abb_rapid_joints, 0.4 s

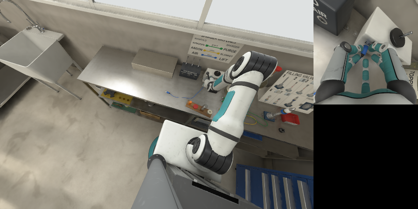R joints 7 58 103 -8 -32 111, 740 -59 76, 77 -1 -64, -21 -95 -23, 31, tips 0 -24 147, 23 -8 146, 14 19 147, -14 18 146, -23 -7 146. Torso joints 806. Base. Camera -1 206 909, 38 13 -92, 33 -94 0
MoveAbsJ [6.6,58.0,103.1,-8.2,-31.7,111.0], vmax, fine, tool0;
g_MoveTo 31.3;
Set_thumb [0.0,-24.1,146.6];
Set_index [23.0,-7.6,146.4];
Set_middle [14.2,19.4,146.6];
Set_ring [-13.6,18.4,146.4];
Set_little [-22.7,-7.4,146.4];
Set_torso [805.9];
Set_base [0.0,0.0,0.0];

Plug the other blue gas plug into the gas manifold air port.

MoveAbsJ [7.7,54.8,106.0,-16.8,-31.3,114.4], vmax, fine, tool0;
g_MoveTo 31.2;
Set_thumb [0.0,-23.8,146.6];
Set_index [22.5,-7.7,146.4];
Set_middle [13.9,19.0,146.6];
Set_ring [-14.0,18.3,146.2];
Set_little [-22.4,-7.1,146.1];
Set_base [0.1,0.0,0.0];
